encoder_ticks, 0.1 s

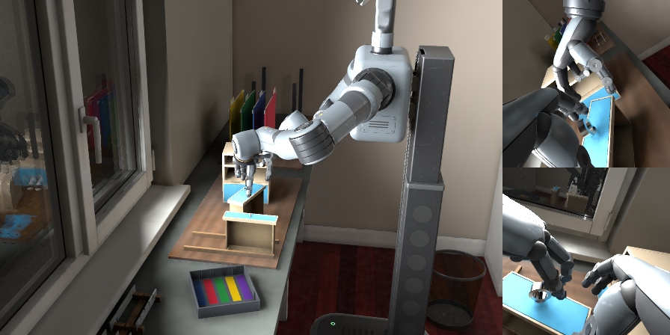R joints 24 39 -71 126 -6 -82 107, 434 4 165, 10 34 -94, 96 -28 0, 70, tips 17 3 124, 27 90 125, 6 90 125, -13 40 66. L joints 40 73 -65 127 77 -35 -17, 446 99 168, 2 -7 -100, -26 96 -8, 96, tips 16 10 123, 29 -102 125, 6 -104 124, -13 -41 66. Torso joints 721. Base. Camera 99 1905 967, 17 -91 -37, -98 -18 1
2324,2491,1241,3482,1985,1115,3270,70,17,3,124,27,90,125,6,90,125,-13,40,66,2505,2874,1303,3498,2921,1648,1852,96,16,10,123,29,-102,125,6,-104,124,-13,-41,66,721,0,0,2048

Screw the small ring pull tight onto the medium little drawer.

2320,2487,1236,3469,1978,1125,3273,70,17,3,124,28,90,125,6,90,125,-13,41,66,2505,2874,1303,3498,2921,1648,1852,96,17,10,123,29,-103,125,6,-104,124,-13,-41,66,721,0,0,2048
